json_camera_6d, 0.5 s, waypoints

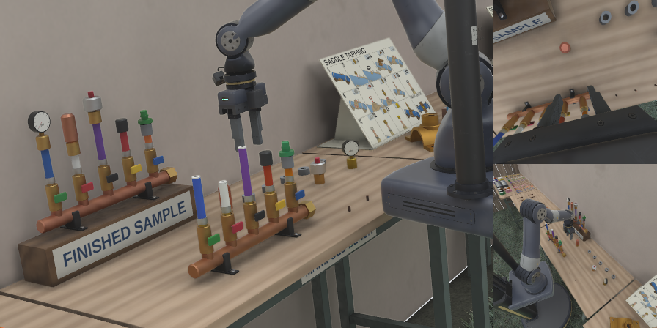R 5 -47 1749, 13 96 24, 62 -27 74, 50. Base. Camera 562, -13 -96 -24
{"arm": {"position": [0.005, -0.047, 1.749], "rotation": [-0.777, -0.050, 0.627, 0.615, -0.268, 0.742], "gripper": 0.050}, "base": [0.000, 0.000, 0.000]}

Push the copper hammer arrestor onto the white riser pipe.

{"arm": {"position": [-0.054, 0.012, 1.818], "rotation": [-0.778, -0.055, 0.625, 0.615, -0.267, 0.742], "gripper": 0.050}, "base": [0.000, 0.000, 0.000]}
